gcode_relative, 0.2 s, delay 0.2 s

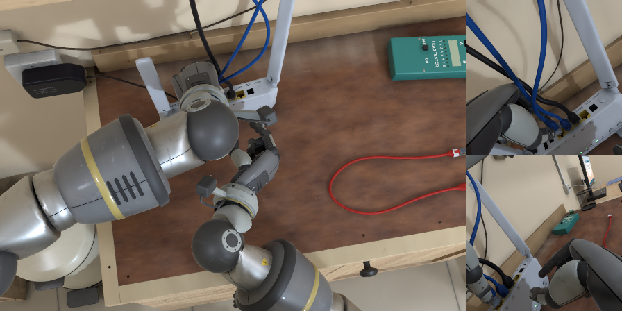R 653 -182 88, 91 14 -39, 15 -99 -1, 8, tips 13 24 105, 13 54 106, 6 36 62, -8 34 55, -18 33 50. L 710 -137 115, 10 -7 -99, -99 -11 -10, 0, tips 10 -32 104, 14 -47 106, 5 -38 53, -8 -36 47, -18 -35 42. Camera 366 -114 916, 29 -5 -96, -17 -99 0

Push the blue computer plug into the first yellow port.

T1 G91 G1 X0.0 Y0.0 Z0.0 A0.0 B0.0 C0.0 S7.6
T2 G91 G1 X-0.1 Y0.0 Z-0.4 A0.0 B0.0 C0.3 S0.0
